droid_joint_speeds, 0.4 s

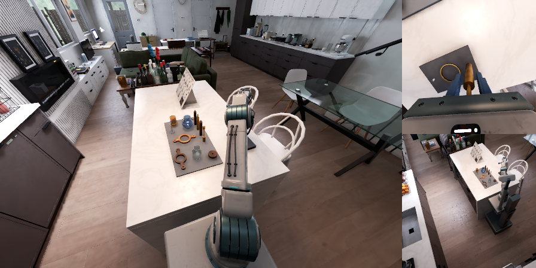R joints 25 60 -19 48 17 73 65, 641 -376 115, 0 -1 -100, 97 -26 0, 36. Torso joints 606. Base. Head -19 42. Camera 3 123 713, 70 -24 -67, -32 -95 0

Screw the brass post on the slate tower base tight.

[0.10, -0.01, 0.27, -0.03, -0.26, -0.01, -1.92, 0.68, 0.000, 0.000, 0.000, 0.000, 0.00, 0.00]
